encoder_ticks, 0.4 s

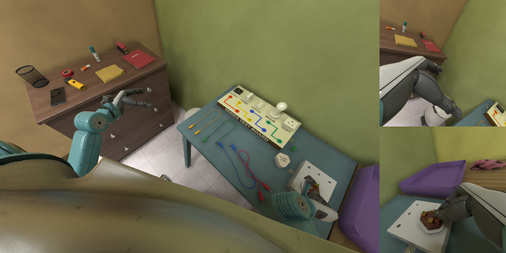R joints -22 24 -14 121 134 94 -23, 298 -421 70, 68 -38 -63, -48 -88 1, 0, tips 20 40 125, 18 48 125, 6 44 68. L joints -16 14 26 131 40 -49 64, 427 341 218, 68 -63 -39, -65 -76 9, 96, tips 15 12 123, 21 -106 124, 4 -106 125. Torso joints 388. Base. Camera 106 25 617, 51 17 -84, 32 -95 0
1802,2316,1894,3420,3578,3123,1789,0,20,40,125,18,48,125,6,44,68,1861,2207,2345,3535,2502,1495,2776,96,15,12,123,21,-106,124,4,-106,125,388,0,0,2048

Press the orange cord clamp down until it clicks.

1806,2325,1894,3452,3607,3152,1756,0,17,55,119,19,37,120,6,45,66,1861,2208,2347,3537,2503,1493,2778,96,15,12,123,21,-106,124,4,-106,125,387,0,0,2048
